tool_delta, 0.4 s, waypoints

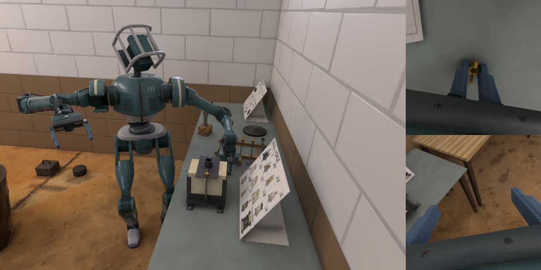R -496 477 902, 49 54 -68, -81 0 -59, 110. L 158 812 1195, 0 100 1, -97 -1 24, 16. Base. Camera 826, 1 44 90, 100 -2 0

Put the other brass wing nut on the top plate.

L500500490500500500485 B500500500
